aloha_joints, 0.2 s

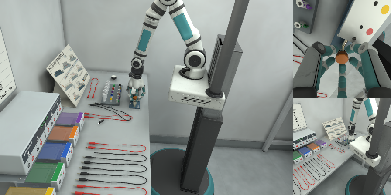R joints 0 26 141 1 13 -165, 380 0 75, 0 0 -100, -96 28 0, 37, tips 0 -27 147, 25 -8 146, 15 21 146, -16 22 146, -25 -8 147. Torso joints 745. Base. Camera 143 1178 843, 12 -84 -53, -98 -19 9
[0.006, 0.453, 2.459, 0.017, 0.232, -2.878, 0.23, 0.000, -0.027, 0.147, 0.025, -0.008, 0.146, 0.015, 0.021, 0.146, -0.016, 0.022, 0.146, -0.025, -0.008, 0.147, 0.745, 0.000, 0.000, 0.000]

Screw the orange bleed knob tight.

[0.005, 0.451, 2.459, 0.017, 0.234, -2.878, 0.20, 0.000, -0.022, 0.147, 0.022, -0.007, 0.146, 0.013, 0.019, 0.146, -0.014, 0.019, 0.146, -0.021, -0.007, 0.147, 0.745, 0.000, 0.000, 0.000]
